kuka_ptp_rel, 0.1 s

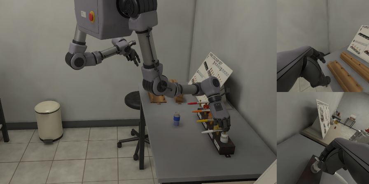R joints 6 4 72 -34 -88 128, 409 -430 121, 20 -13 -97, -50 -87 1, 6, tips 15 35 124, 21 56 126, 5 55 125, -12 41 57, -27 38 53. L joints -23 1 124 -14 -58 63, 388 300 253, 36 -30 -88, -64 -77 0, 28, tips 15 -17 125, 23 -76 126, 5 -43 74, -11 -40 66, -27 -38 59. Torso joints 718. Base. Camera -587 -1111 826, 52 75 -42, 82 -57 1

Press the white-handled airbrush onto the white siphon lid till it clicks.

R: GRIP(0.0)
R: SET_thumb({thumb_x 1.1, thumb_y -0.1, thumb_z 0.3})
R: SET_little({little_x -0.2, little_y 0.8, little_z -1.7})
L: GRIP(27.8)
